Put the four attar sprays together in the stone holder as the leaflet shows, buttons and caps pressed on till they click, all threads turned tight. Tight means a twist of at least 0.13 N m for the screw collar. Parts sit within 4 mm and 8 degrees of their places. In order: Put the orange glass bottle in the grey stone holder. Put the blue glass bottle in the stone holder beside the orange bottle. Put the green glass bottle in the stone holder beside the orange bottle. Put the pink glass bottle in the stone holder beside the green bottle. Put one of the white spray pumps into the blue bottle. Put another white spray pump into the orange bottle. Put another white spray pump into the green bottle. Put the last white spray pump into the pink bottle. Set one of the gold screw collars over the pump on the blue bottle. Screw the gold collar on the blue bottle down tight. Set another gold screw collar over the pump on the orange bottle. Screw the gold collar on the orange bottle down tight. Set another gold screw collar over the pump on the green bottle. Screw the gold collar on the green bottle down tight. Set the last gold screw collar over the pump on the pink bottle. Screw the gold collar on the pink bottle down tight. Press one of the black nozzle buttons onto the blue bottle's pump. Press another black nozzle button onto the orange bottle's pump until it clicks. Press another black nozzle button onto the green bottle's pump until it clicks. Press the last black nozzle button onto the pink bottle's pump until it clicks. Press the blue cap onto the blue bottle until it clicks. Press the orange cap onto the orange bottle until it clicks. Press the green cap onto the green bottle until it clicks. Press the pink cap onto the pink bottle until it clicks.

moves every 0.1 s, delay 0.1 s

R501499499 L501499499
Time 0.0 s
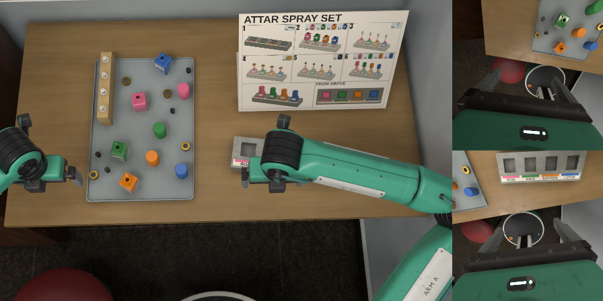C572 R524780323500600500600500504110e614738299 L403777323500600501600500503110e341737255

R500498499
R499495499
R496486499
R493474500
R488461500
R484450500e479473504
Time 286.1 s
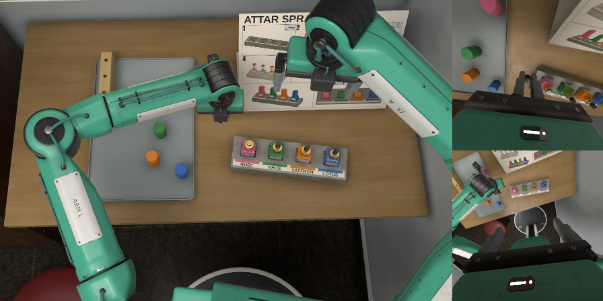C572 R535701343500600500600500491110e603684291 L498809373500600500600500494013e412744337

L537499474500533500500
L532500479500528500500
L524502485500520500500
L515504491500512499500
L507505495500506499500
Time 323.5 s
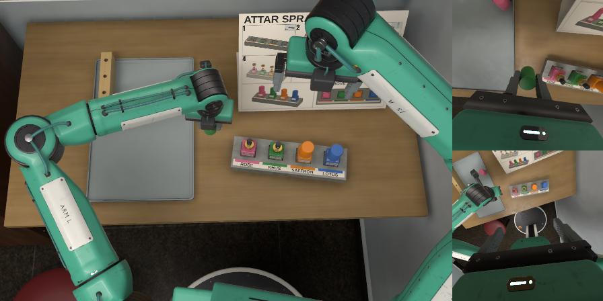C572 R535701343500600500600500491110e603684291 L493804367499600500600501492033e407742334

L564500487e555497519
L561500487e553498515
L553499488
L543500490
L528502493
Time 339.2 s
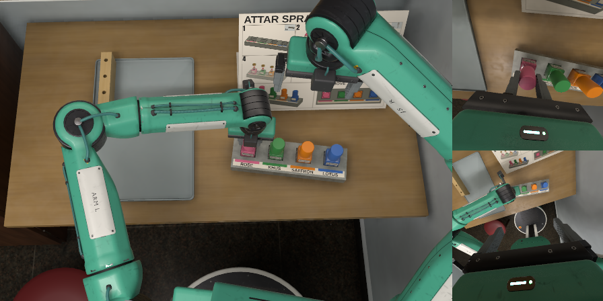C572 R535701343500600500600500491110e603684291 L515815361500600500600500492033e425746342

L500507499
L500508499
L500506499
L500506499
L500508499
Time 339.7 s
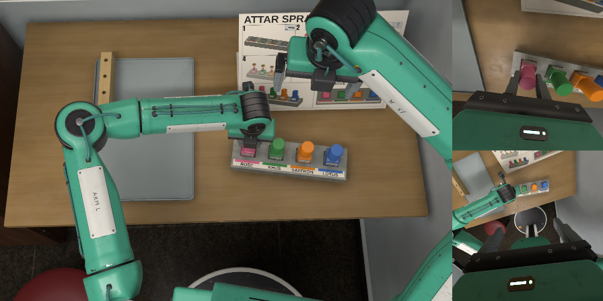C572 R535701343500600500600500491110e603684291 L515817361500600500600500492033e425747342

Le503502501
hold
L500504499
L500501499
L500498499
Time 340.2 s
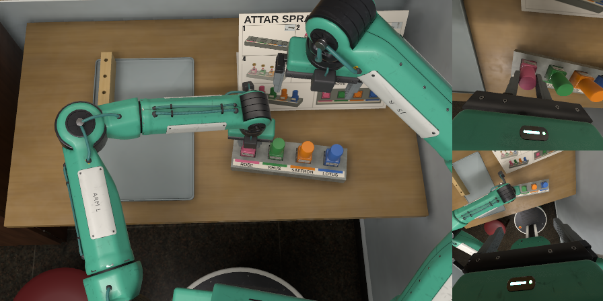C572 R535701343500600500600500491110e603684291 L515818361500600500600500492033e426747342

L500495499500500500500
L500494499
hold
hold
hold
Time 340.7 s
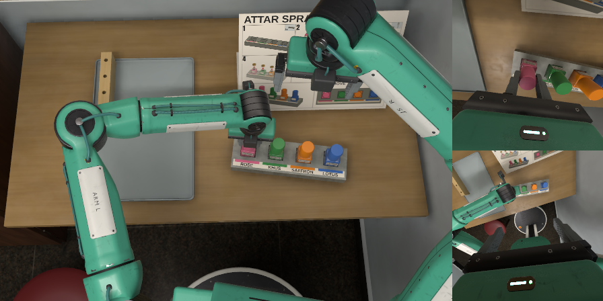C572 R535701343500600500600500491110e603684291 L515816361500600499600500492033e425746342

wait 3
L500501499
L500503499
hold
L500500499500500500511
hold
hold
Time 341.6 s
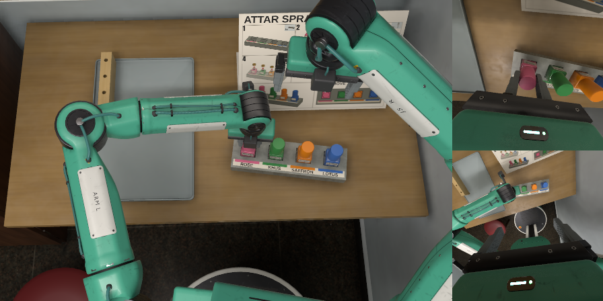C572 R535701343500600500600500491110e603684291 L515818361500600499600500492035e425747342

hold
hold
hold
L500491499
L500482499
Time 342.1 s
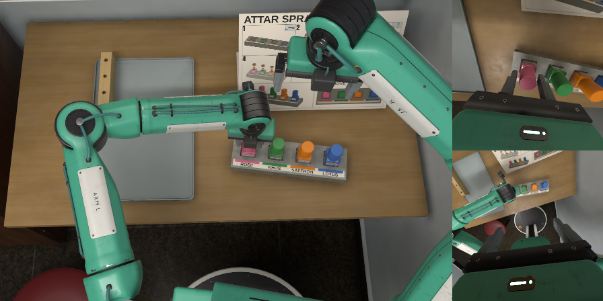C572 R535701343500600500600500491110e603684291 L515817361500600499600500492044e425747342

L498473499
L496468497
L488467494e489483493
L481468491e481483490
L471469487e472485486
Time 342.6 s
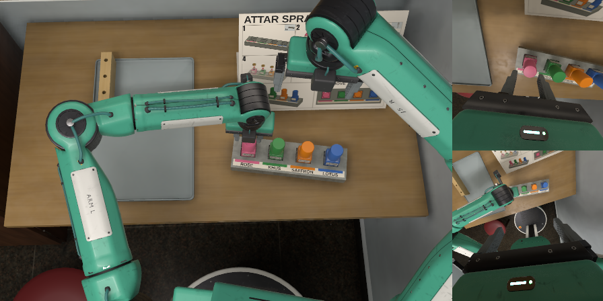C572 R535701343499600500600501491110e604684291 L512803359500600500600500492044e420739339

L465470484
L464472484
L467475485
L475482488
L483488492
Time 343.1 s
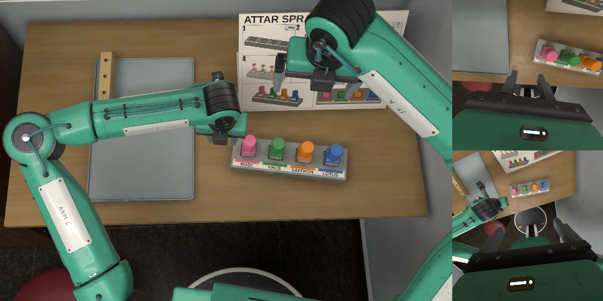C572 R535701343500600500600500491110e604684291 L496789353500600500600499492044e405734331

L492494496
hold
hold
L501499499
hold
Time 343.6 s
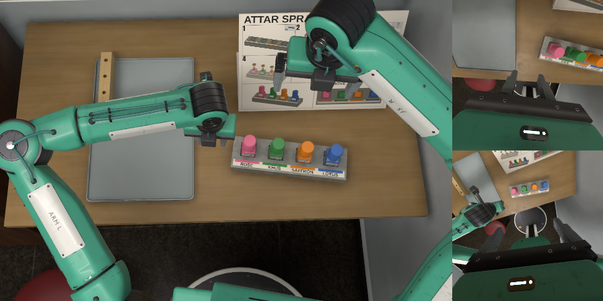C572 R535701343500600500600500491110e604684291 L491786351500600500600500492044e401734328

hold
hold
hold
hold
hold
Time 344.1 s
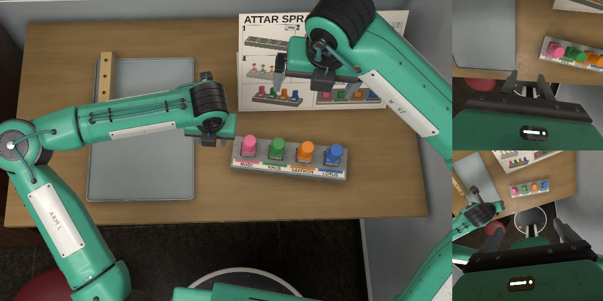C572 R535701343500600500600500491110e604684291 L491786351500600499600500492044e401734328

hold
hold
hold
hold
hold
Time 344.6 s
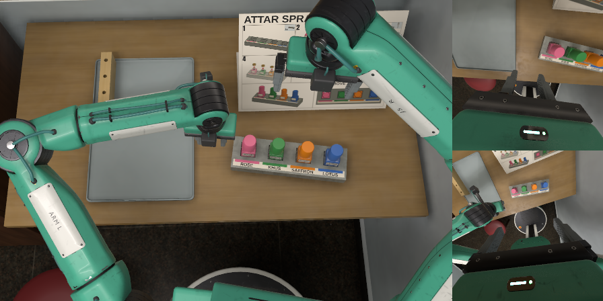C572 R535701343500600500600500491110e604684291 L491786351500600499600500492044e401734328

done
